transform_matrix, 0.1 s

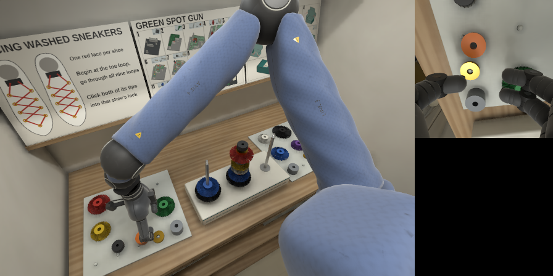R 522 120 875, -4 -5 -100, 92 -40 -2, 45, tips 0 -35 159, 15 33 160, -15 33 160. Base. Camera 152 131 1542, 61 -41 -68, -57 -82 -2
matrix: 0.401 0.915 -0.041 0.522 0.914 -0.403 -0.049 0.120 -0.062 -0.018 -0.998 0.875; gripper: 0.045; thumb: 0.000 -0.035 0.159; index: 0.015 0.033 0.160; middle: -0.015 0.033 0.160
base: 0.000 0.000 0.000

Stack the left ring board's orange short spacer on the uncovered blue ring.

matrix: 0.305 0.952 0.001 0.519 0.952 -0.305 -0.012 0.156 -0.012 0.004 -1.000 0.864; gripper: 0.046
